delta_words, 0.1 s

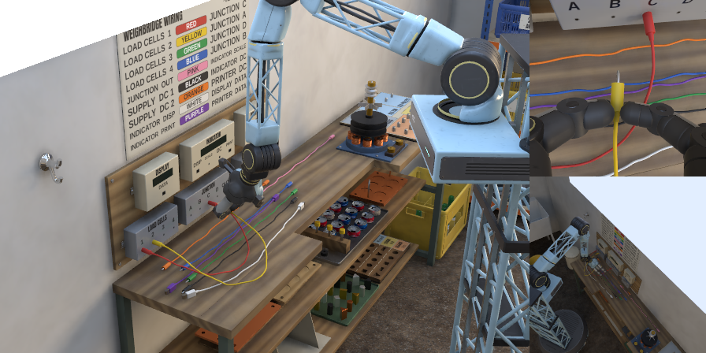R -96 1113 1977, -34 84 43, 67 -10 73, 5, tips 0 -16 158, 30 99 175, 0 12 161, -30 99 174. Base. Camera 2041, 0 45 89, 100 -1 0

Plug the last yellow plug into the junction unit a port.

R left 38 down 25 near 10 ccw 7 tipleft 1 close 5t500518488i500500500m500471479r500500500 B500500500
